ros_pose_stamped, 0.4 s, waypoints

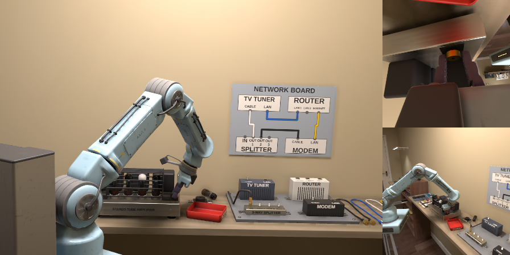R 592 13 82, -22 38 -90, -86 -51 0, 28. Base. Camera -660 -702 546, 88 46 -15, 47 -88 3
pose: {position: {x: 0.5925, y: 0.0134, z: 0.0817}, orientation: {x: -0.846, y: 0.482, z: 0.197, w: 0.115}}
gripper: {position: 0.0281}
base: {forward: 0.0000, left: 0.0000, turn_left: 0.000}

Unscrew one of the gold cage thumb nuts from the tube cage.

pose: {position: {x: 0.5910, y: 0.0113, z: 0.0804}, orientation: {x: -0.801, y: 0.553, z: 0.188, w: 0.130}}
gripper: {position: 0.0394}
base: {forward: 0.0001, left: 0.0002, turn_left: 0.000}
